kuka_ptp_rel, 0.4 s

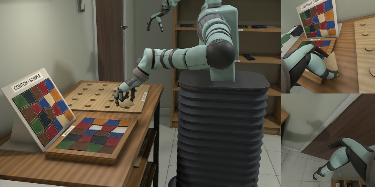R joints 31 142 -25 139 102 -51 90, 361 -376 274, 0 0 -100, 91 -42 0, 81, tips 13 -10 103, 18 89 104, 3 90 105. L joints -17 82 4 134 60 -75 121, 367 390 78, 15 -30 -94, -72 -69 10, 33, tips 13 -8 105, 13 -71 105, 6 -37 55. Torso joints 250. Base. Camera 88 1537 486, 18 -94 -30, -98 -18 0

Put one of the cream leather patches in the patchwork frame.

R: PTP_REL {A1 -0.06, A2 -0.03, A3 0.05, A4 -0.02, A5 -0.01, A6 -0.02, A7 0.02}
L: PTP_REL {A1 -5.02, A2 -5.12, A3 6.28, A4 -6.77, A5 0.43, A6 -10.68, A7 22.67}
L: GRIP(18.7)
